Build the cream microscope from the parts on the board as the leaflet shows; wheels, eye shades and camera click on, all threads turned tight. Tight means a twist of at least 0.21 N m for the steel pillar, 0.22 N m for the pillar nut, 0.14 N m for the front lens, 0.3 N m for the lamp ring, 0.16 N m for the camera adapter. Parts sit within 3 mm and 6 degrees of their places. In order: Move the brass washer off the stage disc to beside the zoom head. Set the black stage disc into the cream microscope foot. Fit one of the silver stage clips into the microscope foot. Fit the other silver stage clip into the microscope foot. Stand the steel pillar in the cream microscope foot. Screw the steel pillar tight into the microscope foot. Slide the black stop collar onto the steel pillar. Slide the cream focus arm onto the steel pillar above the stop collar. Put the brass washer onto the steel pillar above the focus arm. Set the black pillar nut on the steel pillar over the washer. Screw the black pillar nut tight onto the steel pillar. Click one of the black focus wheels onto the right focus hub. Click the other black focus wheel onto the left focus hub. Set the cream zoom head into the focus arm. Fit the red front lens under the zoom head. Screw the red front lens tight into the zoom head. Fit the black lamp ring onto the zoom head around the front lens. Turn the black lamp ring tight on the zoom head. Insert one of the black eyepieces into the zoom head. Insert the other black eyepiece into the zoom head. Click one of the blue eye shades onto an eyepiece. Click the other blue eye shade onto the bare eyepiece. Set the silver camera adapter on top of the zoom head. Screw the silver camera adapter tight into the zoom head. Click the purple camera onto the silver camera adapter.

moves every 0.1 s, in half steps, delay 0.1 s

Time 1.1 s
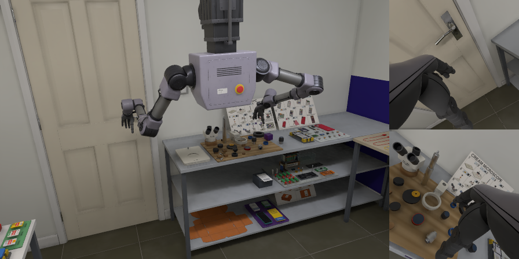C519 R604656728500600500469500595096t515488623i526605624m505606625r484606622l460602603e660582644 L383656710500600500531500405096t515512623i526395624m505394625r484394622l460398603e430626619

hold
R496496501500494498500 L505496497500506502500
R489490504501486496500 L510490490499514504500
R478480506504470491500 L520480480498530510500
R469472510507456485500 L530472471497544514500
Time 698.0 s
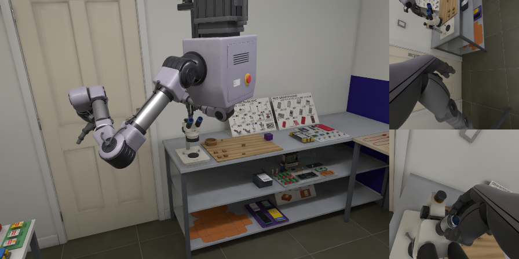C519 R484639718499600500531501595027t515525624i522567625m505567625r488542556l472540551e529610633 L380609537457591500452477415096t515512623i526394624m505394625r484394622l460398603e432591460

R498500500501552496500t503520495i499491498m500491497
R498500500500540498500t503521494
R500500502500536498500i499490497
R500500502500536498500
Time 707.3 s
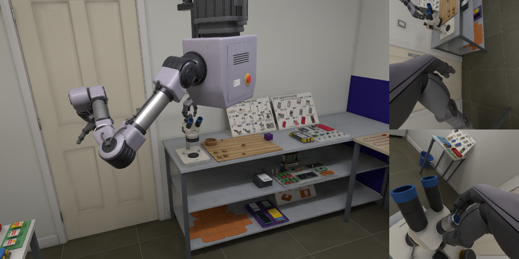C519 R484640718499600501423500436043t515518624i523575625m505576626r489540566l473538559e531583663 L380609537457590500452477415096t515512623i526394624m505394625r484394622l460398603e432591460

R501500496
hold
hold
R500500498500502498500t500503500i500497500m500496500
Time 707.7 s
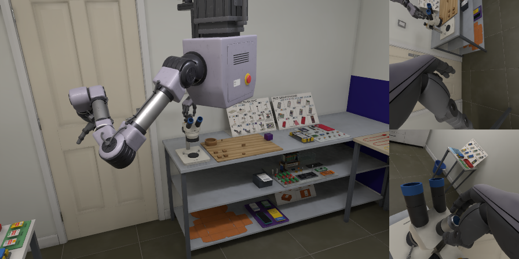C519 R484640717500600500428500431043t515518624i523575625m505576626r489540566l473538559e530582663 L380609537458591500452478415096t515512623i526394624m505394625r484394622l460398603e432591460

R498500498498502498500t500505500i500495500m500494500
R498500500498502498500t500505500
R498498502500504500500t500505500i500495500m500494500
R500500500500508500500t500504500i500495500m500494500
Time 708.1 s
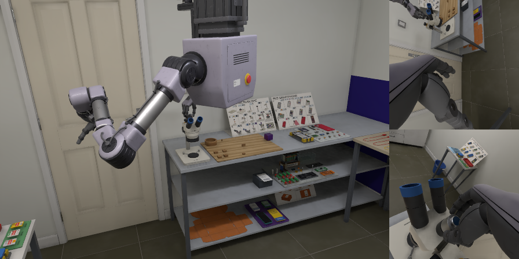C519 R484639717501600500427501432034t515522625i523571625m505570626r489540566l473538559e530582663 L380609537458591500452478415096t515512623i526394624m505394625r484394622l460398603e432591460

R500500500500516500500t500499500i500495500m500494500
R500500500500536500500t500499500i500495500m500499500
R500502500502558500500t501509498i500497499m500496498
R500502498502578500500t502526493i499489497m500488495r500501498l500500498
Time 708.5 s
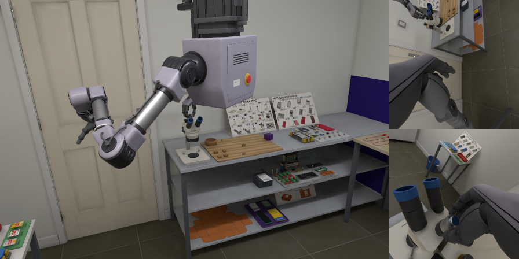C519 R484639717501600500414501449030t515521625i522566626m505567626r489540566l473538559e540590660 L380609537458591500452478415096t515512623i526394624m505394625r484394622l460398603e432591460

R500500500500592500500t504540484i499482493m500481491r500500497
R498500500500600502500t505542481i498479492m500479490l500500497
R498500500502598502500m500478490r500500497
R498498500502586502500t507541482r500500497l500500498
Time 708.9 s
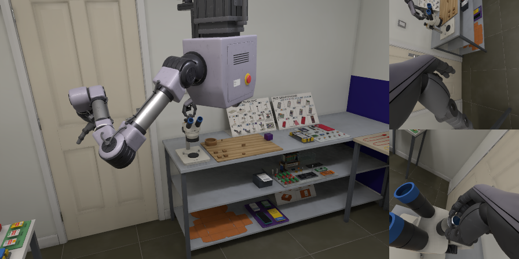C519 R484640717502600499401502514025t513526624i522565625m505566625r489540563l473538557e557600651 L380609537458591500452478415096t515512623i526394624m505394625r484394622l460398603e432591460

R498498500502568502500i498479492l500500498
R498498500502538500500m500477489r500500497l500500498
R498498500502514500500
Rt509541481r500501497l500501498
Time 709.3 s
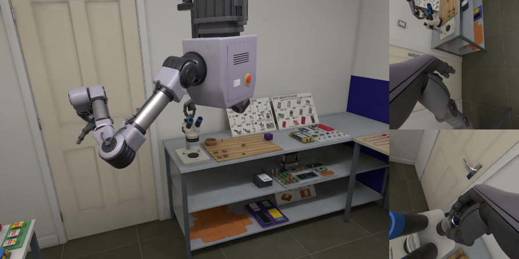C519 R484640717501600500415501553025t512526624i522565625m505566625r489540560l473538554e558604646 L380609537458591500452478415096t515512623i526394624m505394625r484394622l460398603e432591460

hold
R498500500500502500500
R498502500500510500500r500501498l500501498
R498508500500518500500
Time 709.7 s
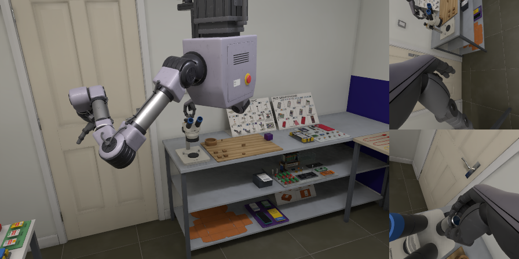C519 R484640717501600500416501554025t514526624i522566625m505566625r488541557l473539553e557605645 L380609537458591500452478415096t515512623i526394624m505394625r484394622l460398603e432591460

R498512500500524500500
R498514500500526500500
R500514498500526500500
R500512498500526500500
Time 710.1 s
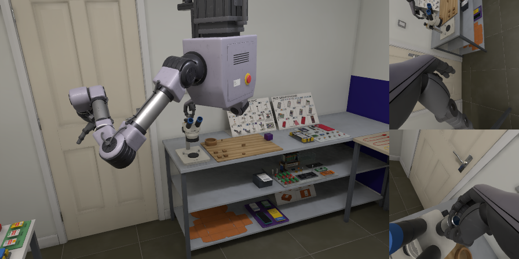C519 R483640717500600500427500568025t514525624i522565625m505565625r488542556l472540551e555607642 L380609537458591500452478415096t515512623i526394624m505394625r484394622l460398603e432591460

R500512498500528498500
R500512498500526498500
R500512498500526500500
R500512498500526500500
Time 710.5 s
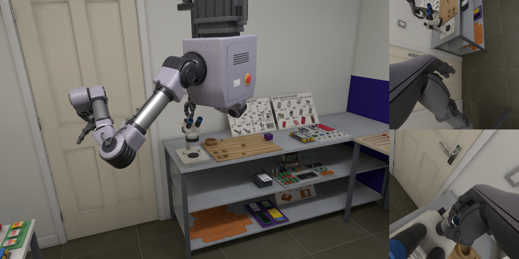C519 R483640717501600500442500581025t515525624i522565625m505565625r488542556l472540551e551609639 L380609537458591500452478415096t515512623i526394624m505394625r484394622l460398603e432591460

R500512500500526500500
R500512500500528500500
R500512498500526500500
R500512498500526498500
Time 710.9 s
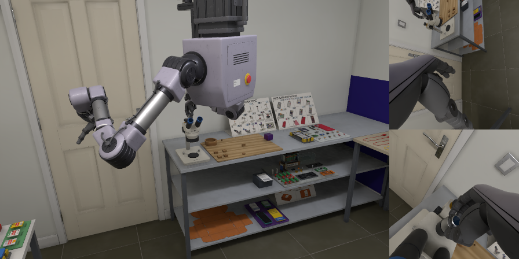C519 R483640718500600500459500591025t515525624i522565625m505565625r488542556l472540551e547611636 L380609537458591500452478415096t515512623i526394624m505394625r484394622l460398603e432591460

R500512500498528498500
R500514500498526500500
R500512498500526500500
R500512498500526498500m500480491r500501500l500501500
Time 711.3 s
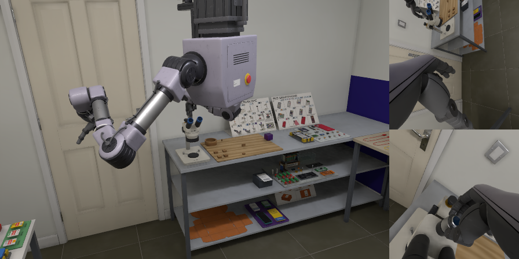C519 R483640718500600500477500597025t514525624i522565625m505565625r488542556l472540551e542611634 L380609537458591500452478415096t515512623i526394624m505394625r484394622l460398603e432591460

R500514498500526498500
R500512498500528500500
R500512498500526500500
R500514500500526498500
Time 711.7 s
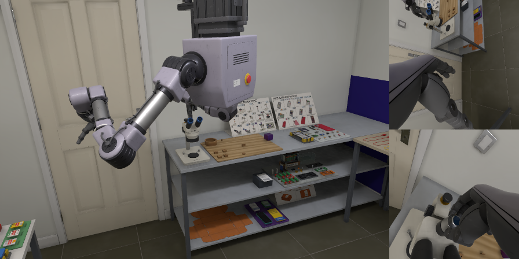C519 R483640718500600500497500600025t514525624i522565625m505565625r488543556l472540551e536611633 L380609537458591500452478415096t515512623i526394624m505394625r484394622l460398603e432591460

R500512500500526498500
R500512498500526498500
R500512498500526498500
R500512500500526500500
